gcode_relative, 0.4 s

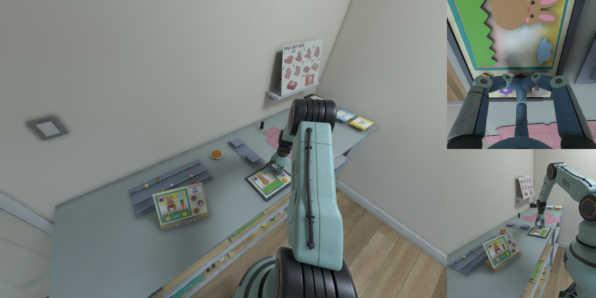R 372 -429 19, -1 0 -100, 86 -52 0, 0, tips 0 -6 131, 6 3 132, -5 3 132. Base. Camera 37 164 769, 61 -41 -68, -56 -83 0

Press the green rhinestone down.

G91 G1 X0.2 Y-0.2 Z10.9 A0.0 B0.0 C0.0 S5.2
M100 (index) 1.2 0.0 0.7
